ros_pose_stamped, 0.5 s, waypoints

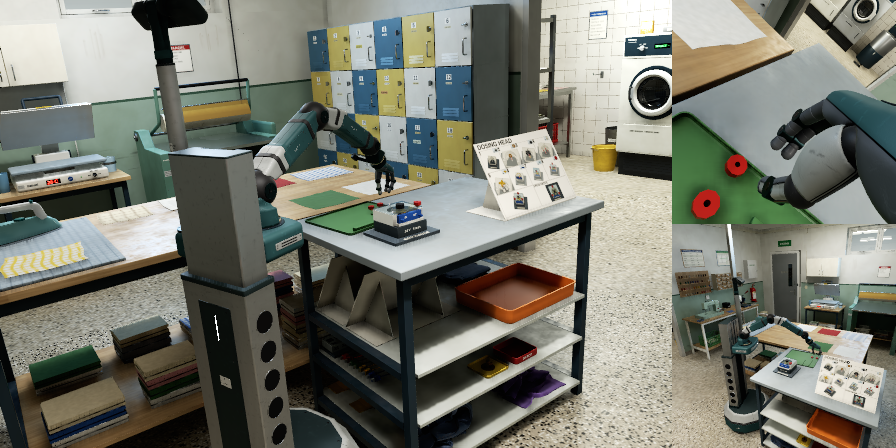R 796 44 79, 2 12 -99, 99 -13 0, 30, tips 15 24 124, 24 69 125, 7 69 125. Base. Camera -1038 -1169 624, 74 60 -29, 61 -79 -8
pose: {position: {x: 0.7957, y: 0.0444, z: 0.0793}, orientation: {x: -0.751, y: -0.657, z: -0.046, w: 0.041}}
gripper: {position: 0.0302}
thumb: {thumb_x: 0.0149, thumb_y: 0.0242, thumb_z: 0.1241}
index: {index_x: 0.0238, index_y: 0.0693, index_z: 0.1254}
middle: {middle_x: 0.0067, middle_y: 0.0694, middle_z: 0.1254}
base: {forward: 0.0000, left: 0.0000, turn_left: 0.000}

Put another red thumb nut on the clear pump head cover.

pose: {position: {x: 0.8047, y: 0.0684, z: 0.0746}, orientation: {x: -0.736, y: -0.675, z: -0.042, w: 0.037}}
gripper: {position: 0.0306}
thumb: {thumb_x: 0.0150, thumb_y: 0.0242, thumb_z: 0.1241}
index: {index_x: 0.0238, index_y: 0.0699, index_z: 0.1254}
middle: {middle_x: 0.0067, middle_y: 0.0701, middle_z: 0.1253}
